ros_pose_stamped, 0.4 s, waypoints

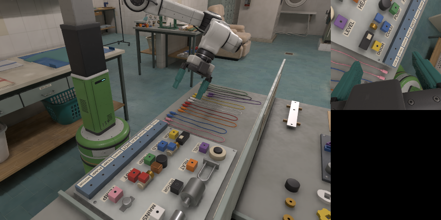R 701 -192 207, -20 -50 -84, -68 -55 49, 94. Base. Camera 1000 -837 535, -45 73 -50, 85 52 -1
pose: {position: {x: 0.7006, y: -0.1919, z: 0.2074}, orientation: {x: 0.880, y: -0.382, z: 0.010, w: 0.280}}
gripper: {position: 0.0940}
base: {forward: 0.0000, left: 0.0000, turn_left: 0.000}

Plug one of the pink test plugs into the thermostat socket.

pose: {position: {x: 0.6653, y: -0.1851, z: 0.1909}, orientation: {x: 0.935, y: -0.256, z: -0.152, w: 0.194}}
